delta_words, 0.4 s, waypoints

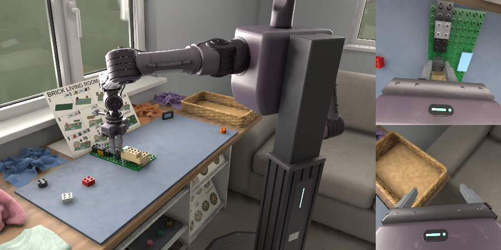R 417 525 1586, -13 74 66, 98 -1 20, 110. L -274 622 1137, 0 100 0, 47 0 88, 30. Base. Camera 683, 1 41 91, 100 -3 0

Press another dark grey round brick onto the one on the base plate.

R right 0 tipaway 0 L right 1 away 3 tipaway 0 close 30 B500500500
